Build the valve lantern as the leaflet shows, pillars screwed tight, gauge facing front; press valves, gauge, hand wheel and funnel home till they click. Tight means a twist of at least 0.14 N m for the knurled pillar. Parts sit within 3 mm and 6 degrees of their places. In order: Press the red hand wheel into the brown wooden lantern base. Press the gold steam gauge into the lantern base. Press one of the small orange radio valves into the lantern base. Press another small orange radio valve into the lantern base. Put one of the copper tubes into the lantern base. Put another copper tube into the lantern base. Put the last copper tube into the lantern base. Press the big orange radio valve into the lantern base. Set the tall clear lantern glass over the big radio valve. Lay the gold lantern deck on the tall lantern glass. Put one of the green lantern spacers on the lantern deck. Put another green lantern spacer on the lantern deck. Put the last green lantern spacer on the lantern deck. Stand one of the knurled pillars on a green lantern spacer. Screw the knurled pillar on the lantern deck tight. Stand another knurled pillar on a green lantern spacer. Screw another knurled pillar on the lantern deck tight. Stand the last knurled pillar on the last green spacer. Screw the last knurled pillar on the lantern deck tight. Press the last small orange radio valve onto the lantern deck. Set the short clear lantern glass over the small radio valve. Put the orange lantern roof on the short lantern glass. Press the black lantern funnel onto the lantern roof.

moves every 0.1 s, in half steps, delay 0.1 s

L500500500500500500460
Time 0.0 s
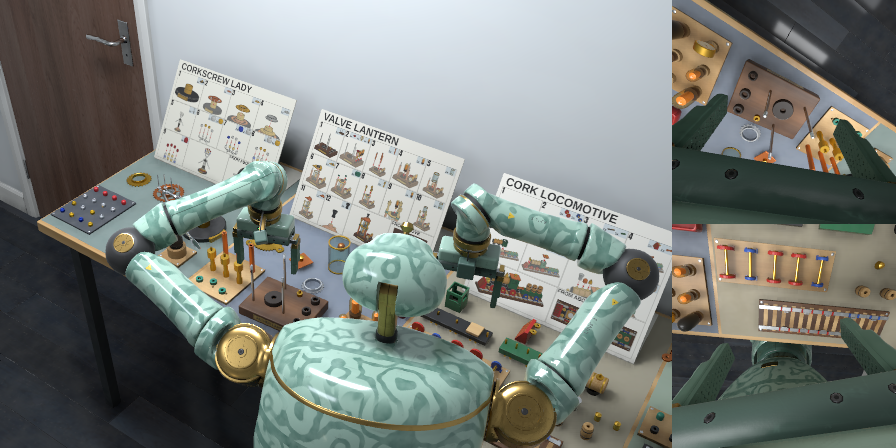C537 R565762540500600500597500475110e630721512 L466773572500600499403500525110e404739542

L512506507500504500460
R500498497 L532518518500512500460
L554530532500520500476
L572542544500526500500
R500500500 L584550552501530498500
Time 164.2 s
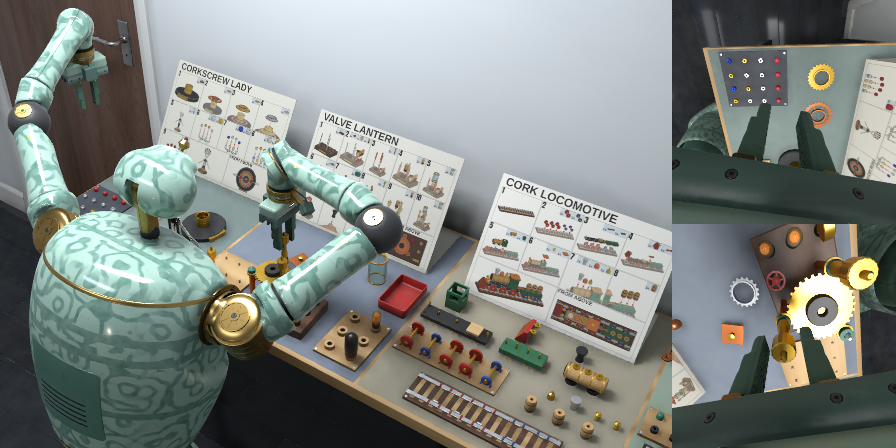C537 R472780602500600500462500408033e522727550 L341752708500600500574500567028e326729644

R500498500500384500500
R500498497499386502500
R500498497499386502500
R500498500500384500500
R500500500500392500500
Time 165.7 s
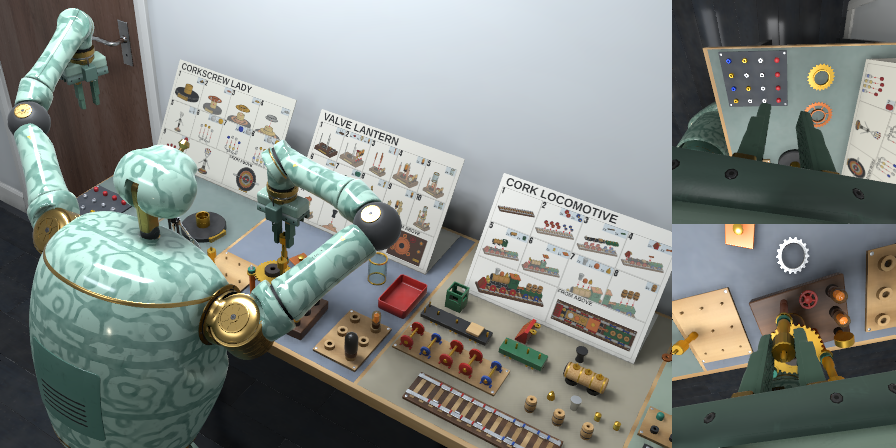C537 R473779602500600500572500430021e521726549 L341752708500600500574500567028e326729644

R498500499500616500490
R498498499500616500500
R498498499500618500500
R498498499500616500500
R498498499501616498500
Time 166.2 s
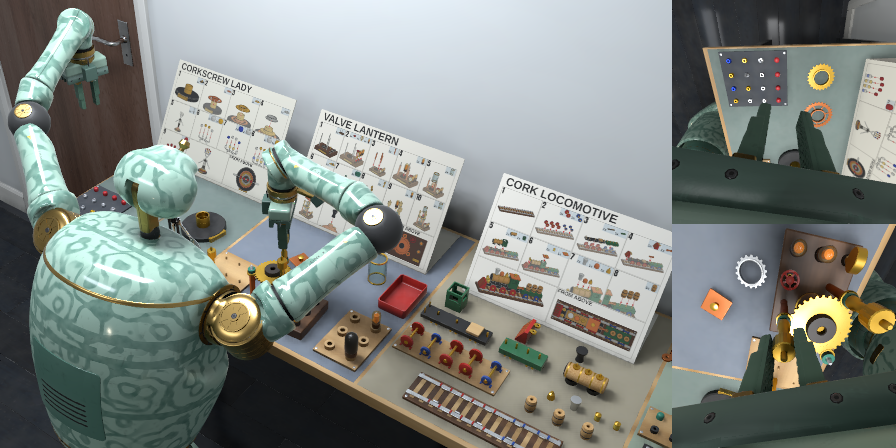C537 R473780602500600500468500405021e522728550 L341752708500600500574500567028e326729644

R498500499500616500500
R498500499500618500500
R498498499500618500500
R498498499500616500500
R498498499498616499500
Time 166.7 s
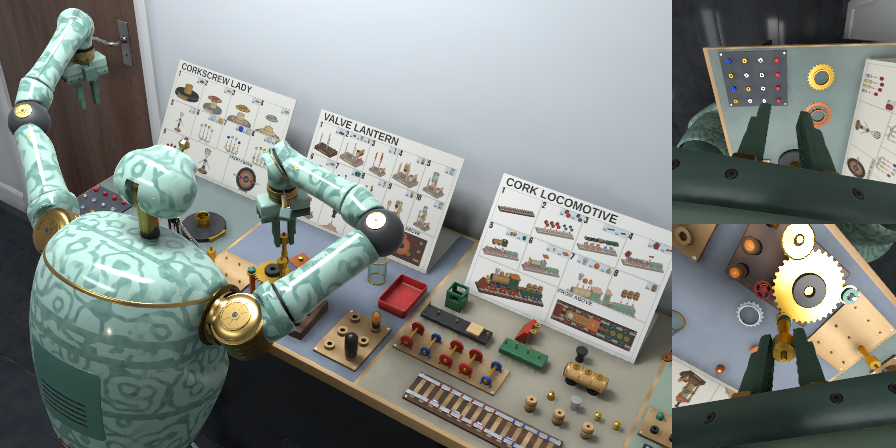C537 R473780602500600500401500488021e523731551 L341752708500600500574500567028e326729644

R498498499498616499500
R498500499500616500500
R498500499500616500500
R498500499498618499500
R498500499498618499500
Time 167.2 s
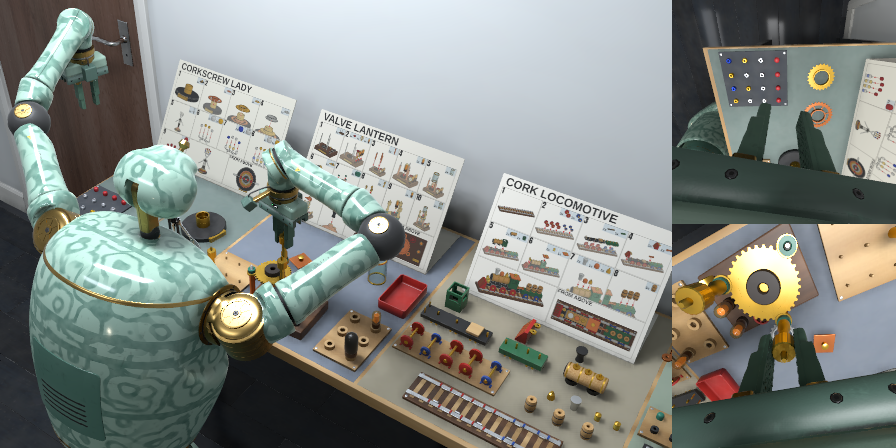C537 R473780602500600500445500584021e524735552 L341752708500600500574500567028e326729644

R498500499500616500500
R498498499500616500500
R498498499500616500500
R498500499500616500500
R498500499500616500500
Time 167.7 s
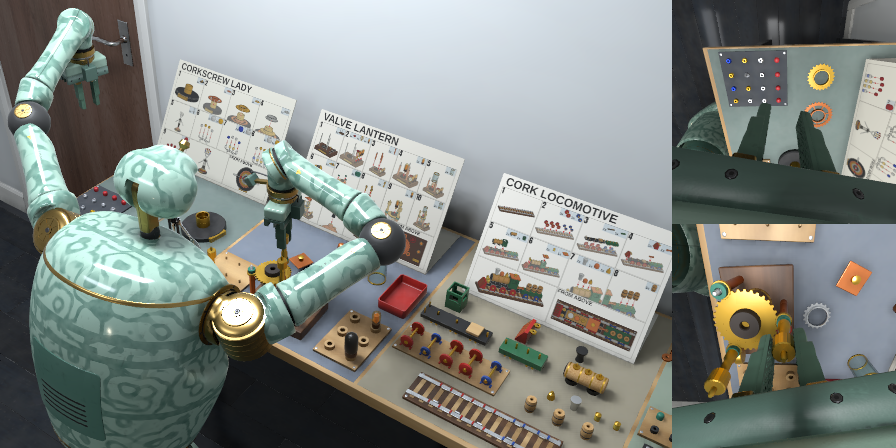C537 R473780602500600500552500586021e524740554 L341752708500600500574500567028e326729644

R498500499500608500500
R498498499500568500500
hold
hold
R498498499500500500500
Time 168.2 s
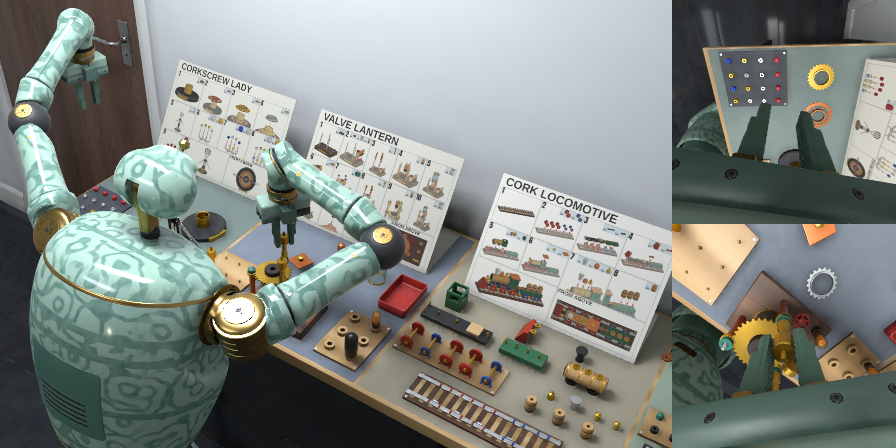C537 R473780602500600500592500538021e524743555 L341752708500600500574500567028e326729644

hold
R498498499500498500512
R498498499500492500500
R498498499500478500500
R498500499500440500500
R500500497500404500500
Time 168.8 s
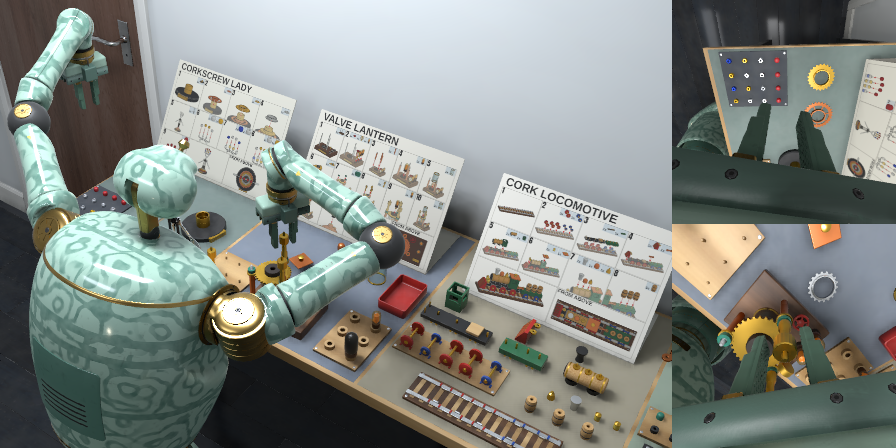C537 R472780602500600500581500559033e524741555 L341752708500600500574500567028e326729644

R501498498500388500500
R500498500500384500500
R498500499500384500500
R500500497500384500500
R501498498500382500500
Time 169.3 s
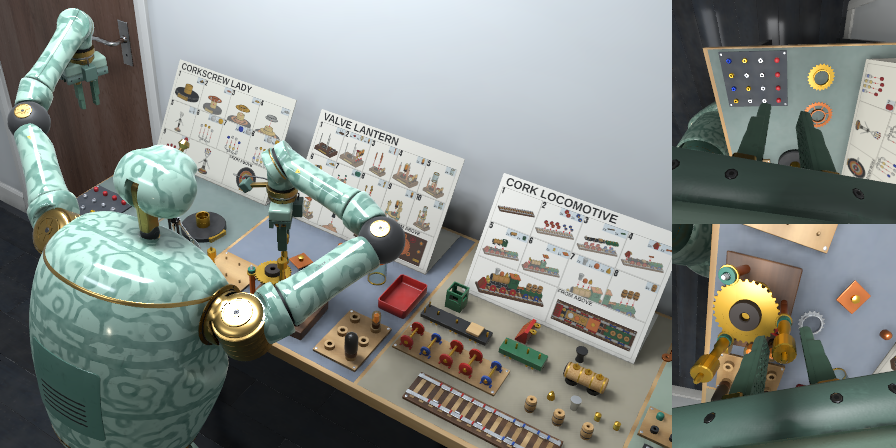C537 R472780602500600500484500599033e524736552 L341752708500600500574500567028e326729644

R500498500500382500500
R498498499500384500500
R498498499500384500500
R498498499500384500500
R500500500500384500500
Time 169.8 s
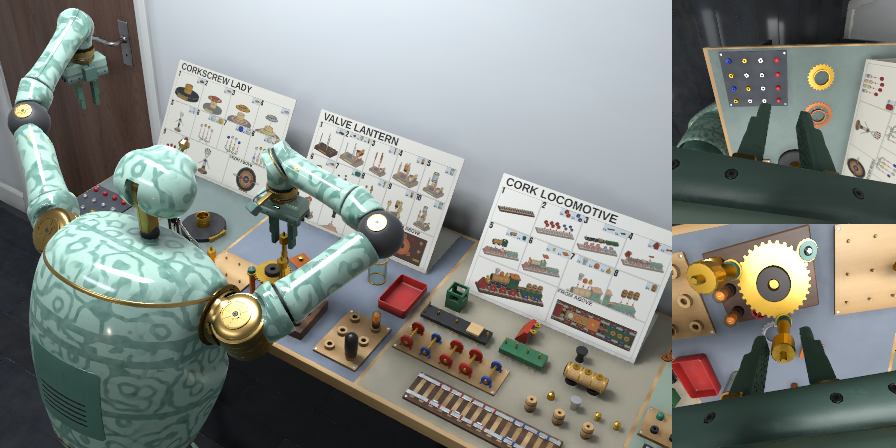C537 R472780602500600500404500528033e523732551 L341752708500600500574500567028e326729644

R501498498500384500500
R501498498499384502500
R498498499499384502500
R498500499502384501500
R500500497502382501500
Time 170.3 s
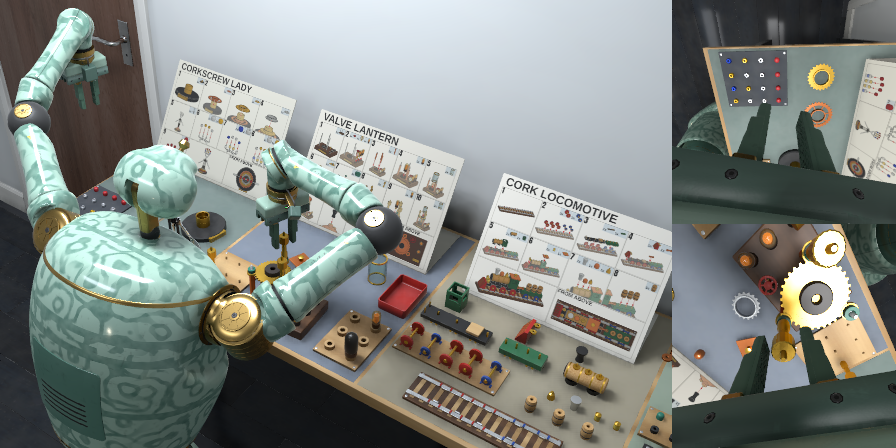C537 R472780602500600500433500426033e522729550 L341752708500600500574500567028e326729644

R501498498500384500500
R500498500500384500500
R498498499500384500500
R498498499500384500500
R500500500500384500500
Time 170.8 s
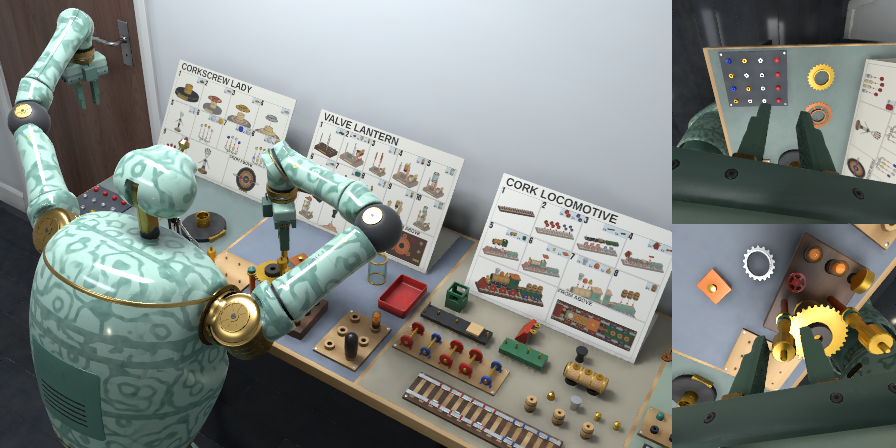C537 R472780602500600500537500407033e522726549 L341752708500600500574500567028e326729644

R501500498500384500500
R500498497500392500500
R498498499500434500500
R498500499498476499500
hold
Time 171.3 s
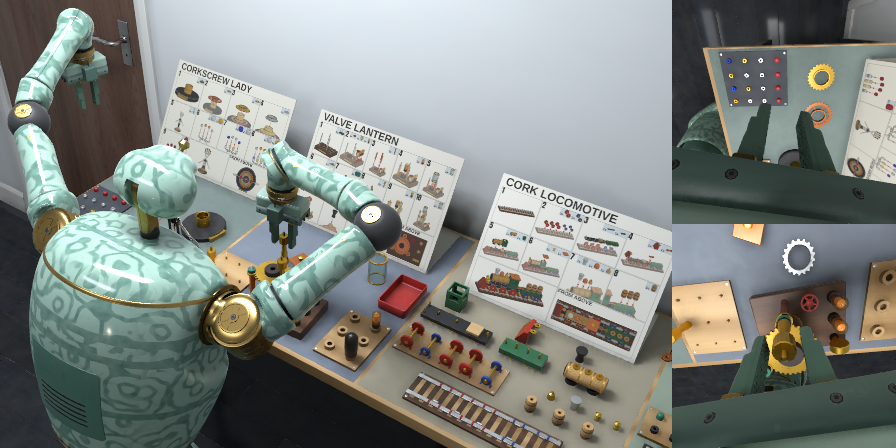C537 R472780602500600500591500458033e521725549 L341752708500600500574500567028e326729644

hold
R501498498500510500483
R500498500500524500500
R500498500500560500500
R500498500500598500500
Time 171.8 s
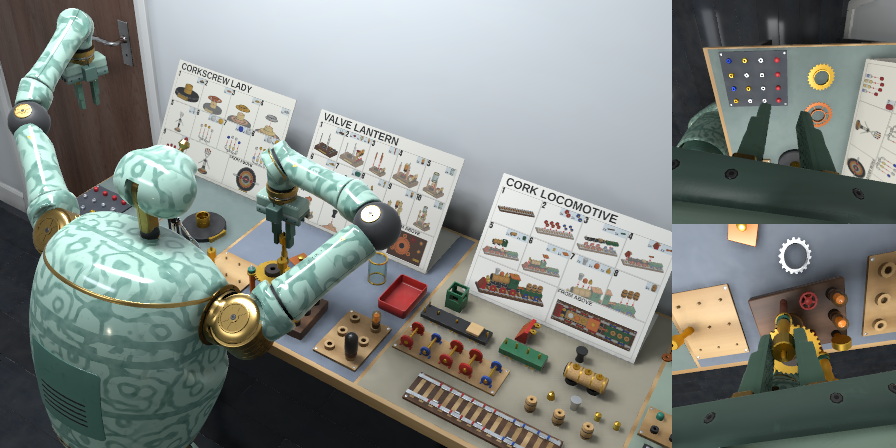C537 R473780602500600500578500438021e521726549 L341752708500600500574500567028e326729644

R500498500500614500500
R500498500501616498490
R500498500501616498500
R500498500501616498500
R498498499501616498500
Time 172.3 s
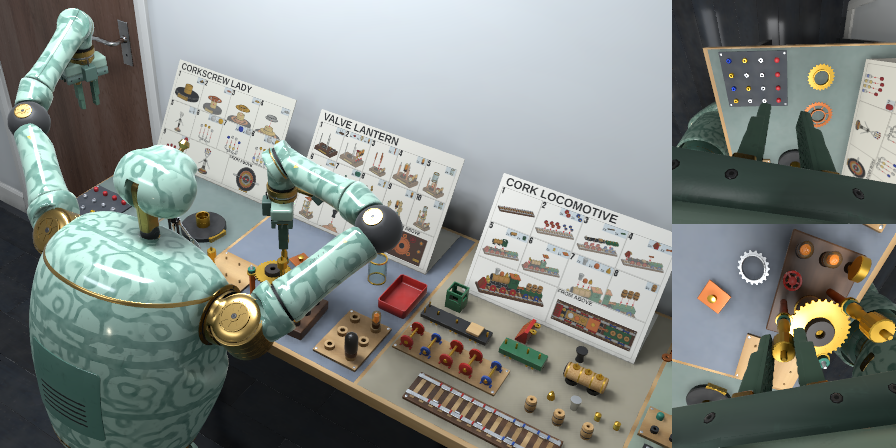C537 R472780602500600500479500402021e522728550 L341752708500600500574500567028e326729644

R498498499501618498500
R500498497501618498500
R500498497501616498500
R500498497500616500500
R500498497500616500500e500504503
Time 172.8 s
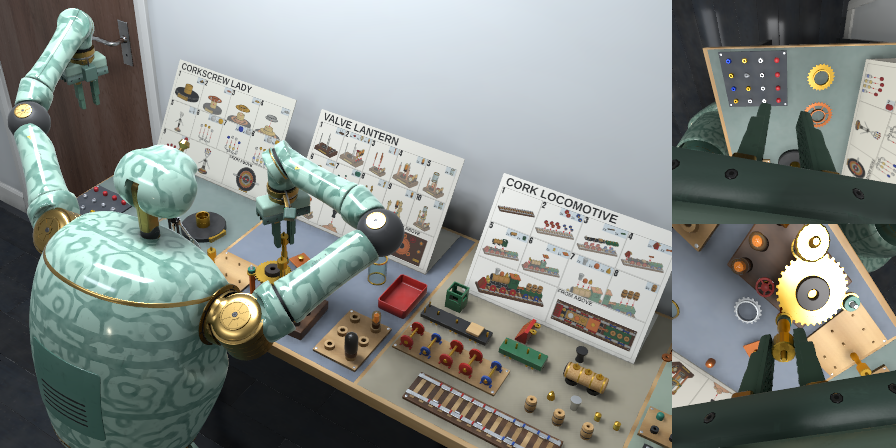C537 R473780602500600500403500477021e523731551 L341752708500600500574500567028e326729644

R498498499498616499500
R498498499498618499500
R498498499498618499500
R498498499498616499500
R497498497500616500500
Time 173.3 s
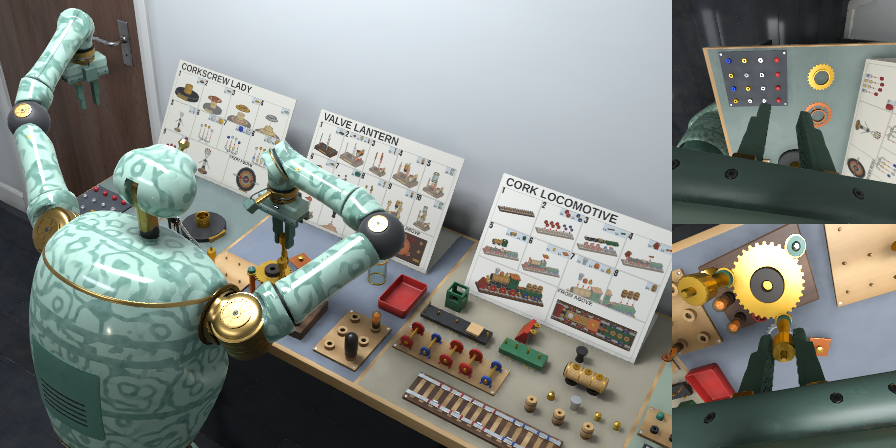C537 R473780602500600500437500577021e524734551 L341752708500600500574500567028e325729644

R497500497500616500500
R497498497498616499500
R498498499498616499500
R498498499500616500500
R498498499500616500500
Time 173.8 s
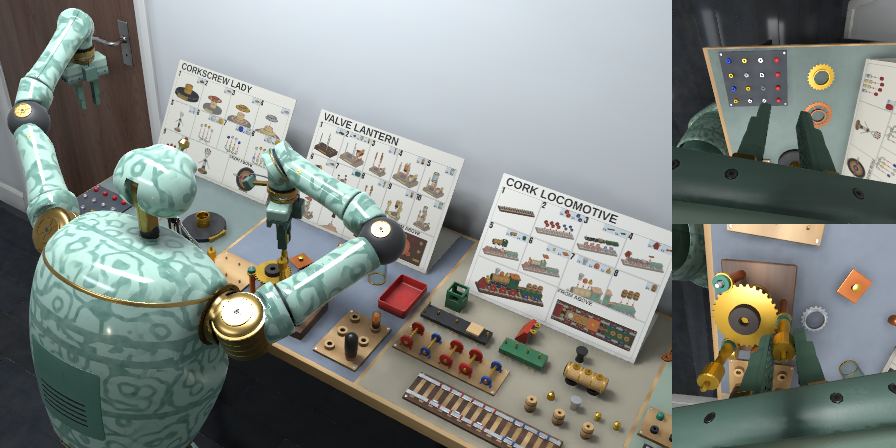C537 R473780602500600500542500591021e524738553 L341752708500600500574500567028e325729644

R498498499500616500500
R497498500500608500500
R497498500500568500500
hold
hold
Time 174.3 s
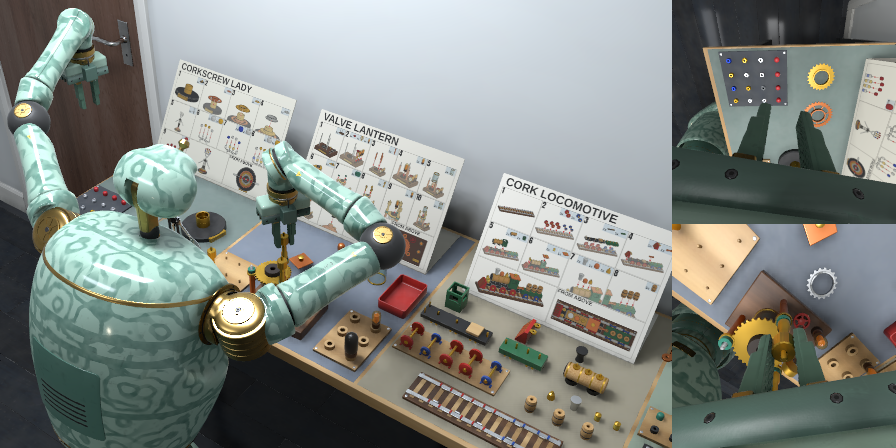C537 R473780602500600500593500538021e524742555 L341752708500600500574500567028e325729644

hold
R498498499500492500512
R498498499500478500500
R498500499500438500500
R500500500500402500500
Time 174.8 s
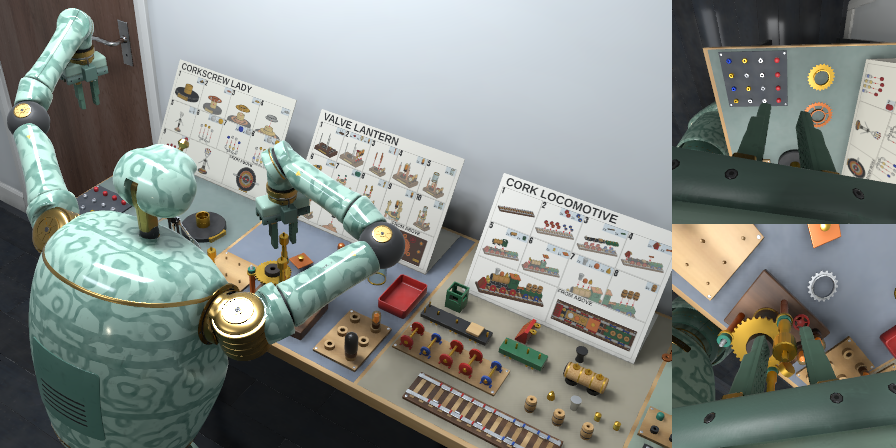C537 R472780602500600500581500558033e524741554 L341752708500600500574500567028e325729644

R501500498500386500500
R500498497500384500500
R498498499500384500500
R498498499500382500500
R500498500500382500500
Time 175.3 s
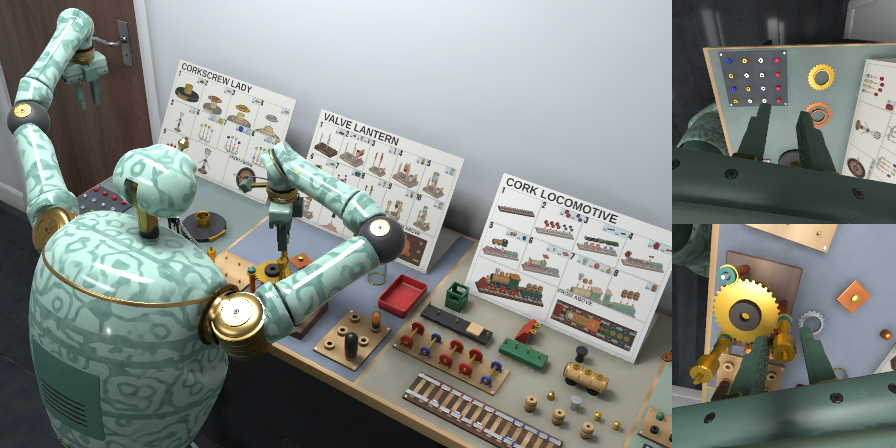C537 R472780602500600500484500599033e524735552 L341752708500600500574500567028e325729644

R501498498500384500500
R500498497500384500500
R498500499500384500500
R500500500500384500500
R500498500500384500500
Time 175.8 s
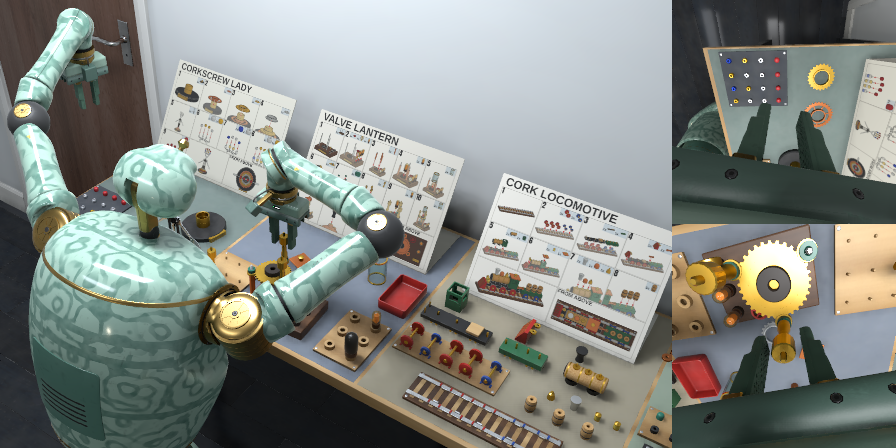C537 R472780602500600500404500528033e523731551 L341752708500600500574500567028e325729644

R500498497499384502500
R498498499499384502500
R500500500502384501500
R500498500502384501500
R500498497500384500500
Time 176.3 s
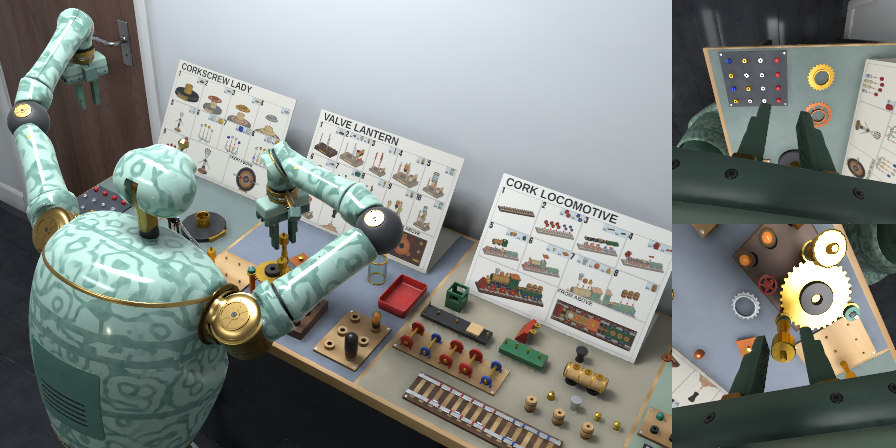C537 R472780602500600500432500426033e522728550 L341752708500600500574500567028e325729644

R500500497500382500500
R500498500500382500500
R500498500500384500500
R498500499500384500500
R500500497500392500500
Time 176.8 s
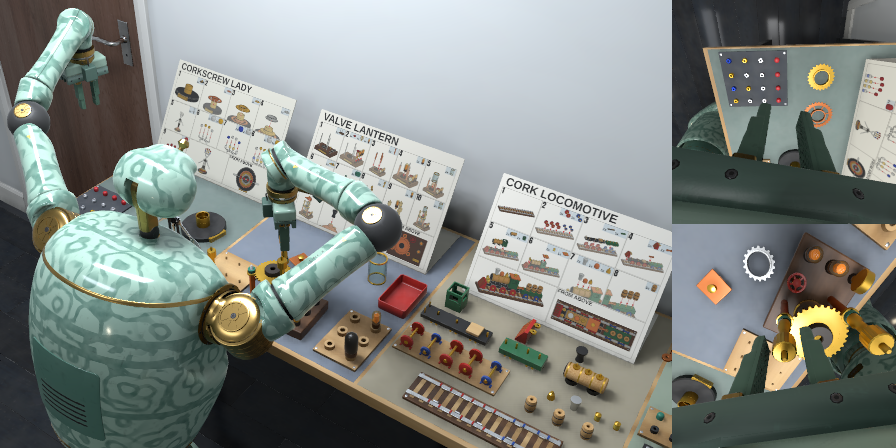C537 R472780602500600500537500407033e521726549 L341752708500600500574500567028e325729644

R501498498500434500500
R500498500500478500500
hold
hold
R500498497500508500483
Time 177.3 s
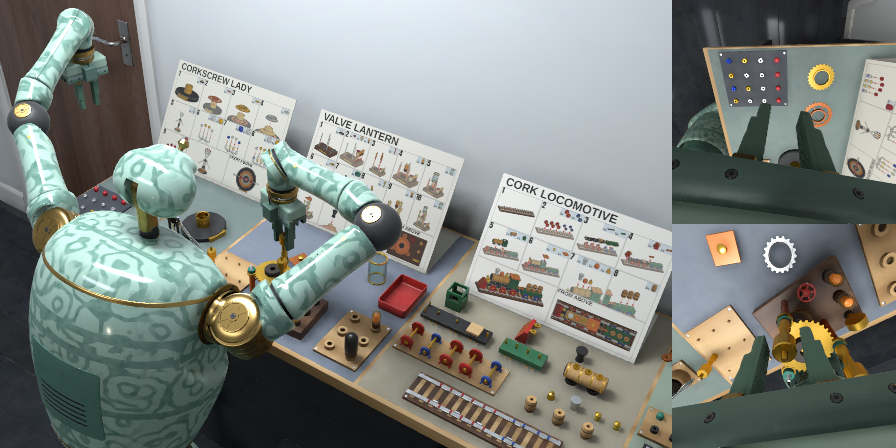C537 R472780602500600500563500422033e521726549 L341752708500600500574500567028e325729644

R500498497500522500500
R498500499500560500500
R500500500500598500500
R500498500500614500500
R500498497500616500500
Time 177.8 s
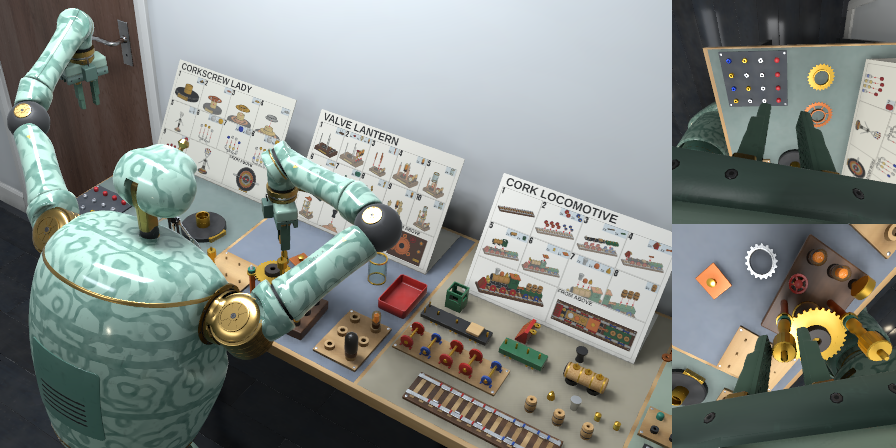C537 R473780602500600500501500400021e522727549 L341752708500600500574500567028e325729644

R498498499500616500500
R498498499500616500500
R498498499500616500500
R498498499501616498490
R498498499501618498500
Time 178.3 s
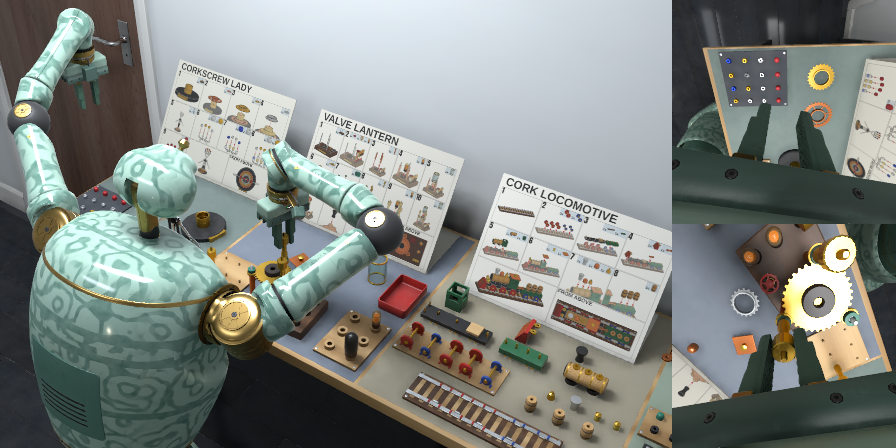C537 R473780602500600500411500455021e523730550 L341752708500600500574500567028e325729644

R498498499500618500500
R498498499500616500500
R498498499500616500500
R498498499500616500500
R498498499498616499500
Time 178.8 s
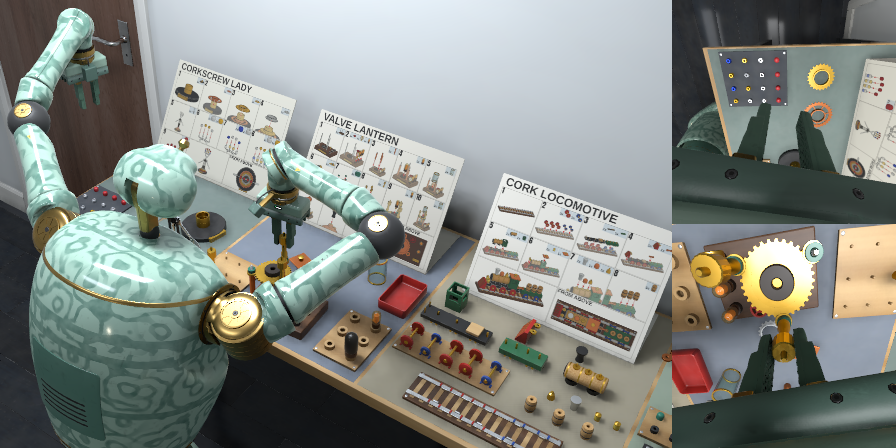C537 R473780602500600500421500561021e524733551 L341752708500600500574500567028e325729644

R498498499498616499500
R498500499500616500500
R498500499500618500500
R498500499498616499500e502508504
R498500499498616499500
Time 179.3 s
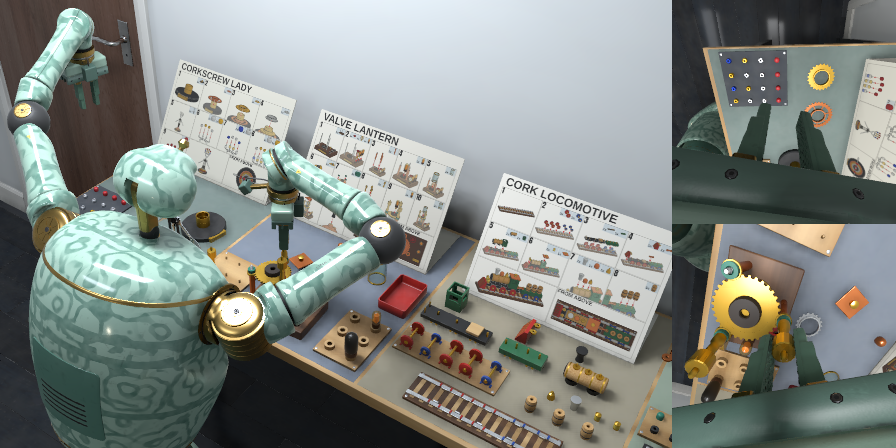C537 R473780602500600500521500598021e524737553 L341752708500600500574500567028e326729644

R498498499498618499500
R498498499500616500500
R498498499500608500500
R498498499500566500500
R498498499500522500500
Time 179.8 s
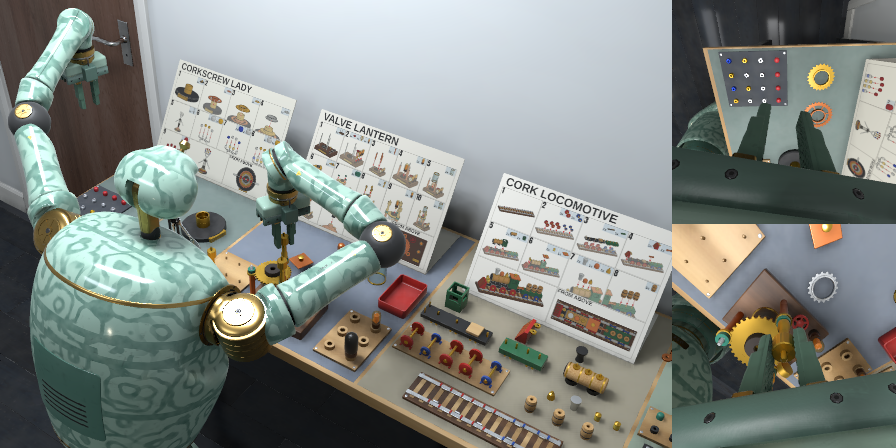C537 R473780602500600500592500540021e525741554 L341752708500600500574500567028e326729644

R498498499500504500500
hold
R498498499500498500512
R498498499500492500500
R498498499500478500500
R498498499500442500500
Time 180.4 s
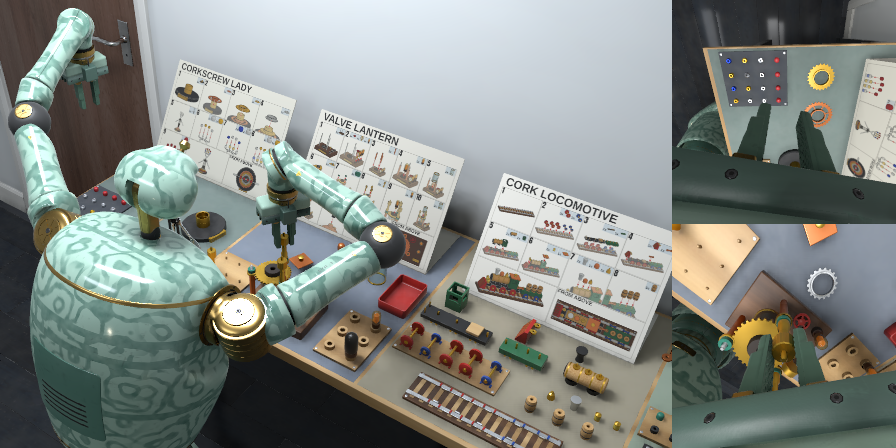C537 R473780602500600500591500542021e524741554 L341752708500600500574500567028e326729644

R498498499500406500500
R498498499500390500500
R500500500500386500500
R501500498500386500500
R498498499500386500500
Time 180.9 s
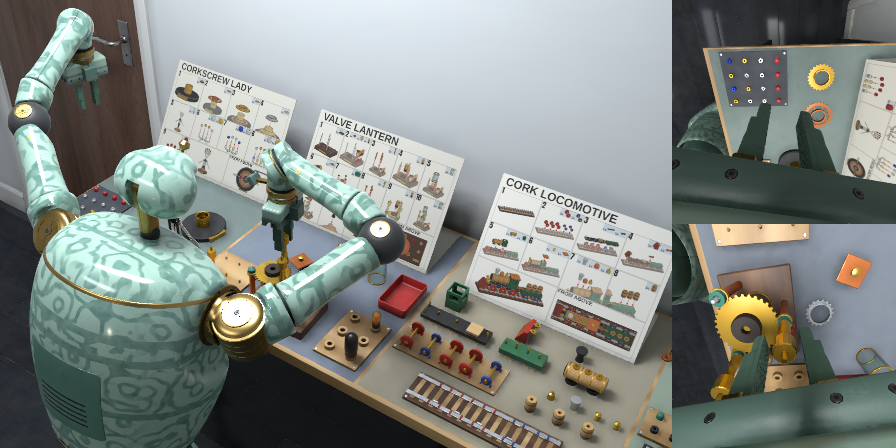C537 R473780602500600500520500598033e524736552 L341752708500600500574500567028e326729644

R498498499500386500500
R498498499500388500500
R501498498500388500500
R501500498500386500500
R500500500500386500500
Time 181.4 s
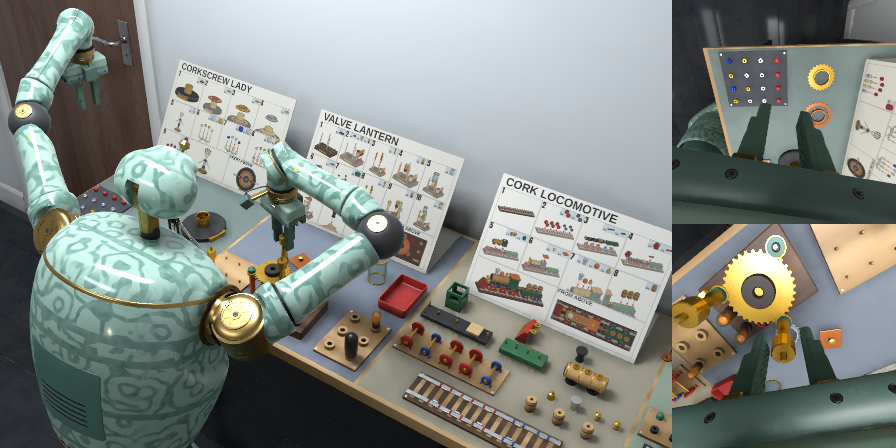C537 R473780602500600500422500563033e523732551 L341752708500600500574500567028e326729644

R498498499500386500500
R498498499500386500500
R500498497499388502500
R501498498499388502500
R500498500502386501500
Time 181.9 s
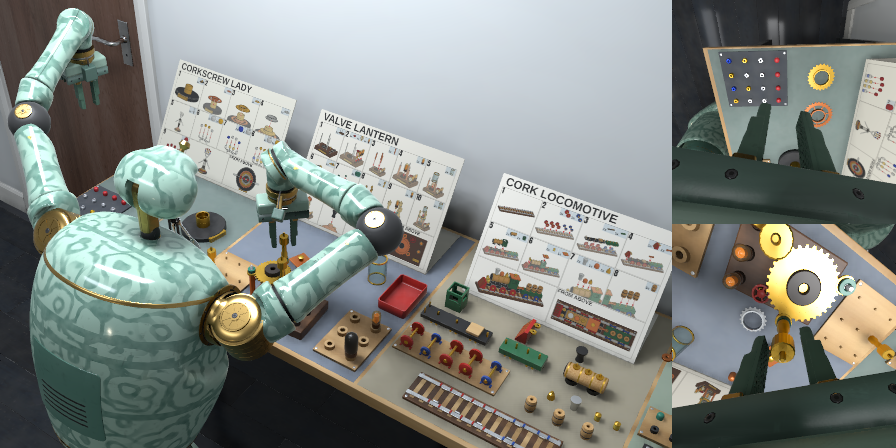C537 R472780602500600500408500460033e522729550 L341752708500600500574500567028e326729644

R498500499502386501500
R500500497500386500500
R501498498500388500500
R500498500500388500500
R498498499500386500500
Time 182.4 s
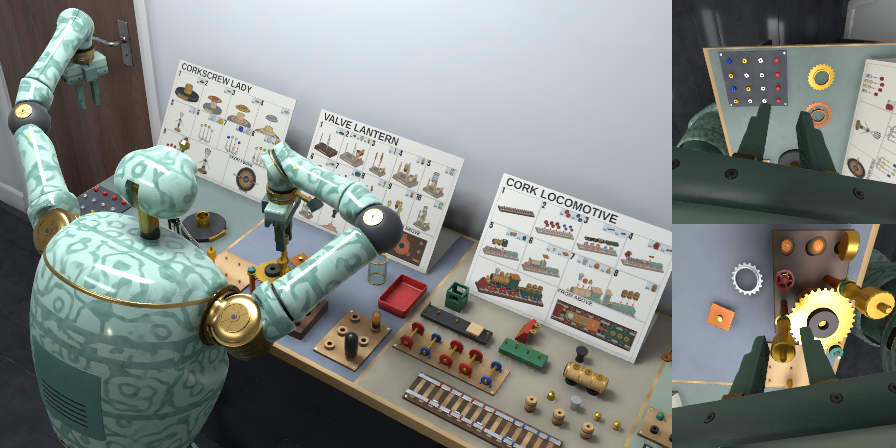C537 R473780602500600500493500400033e522727549 L341752708500600500574500567028e326729644

R498498499500386500500
R500500500500386500500
R500500500500394500500
R500498497500436500500
R500498497498478499500
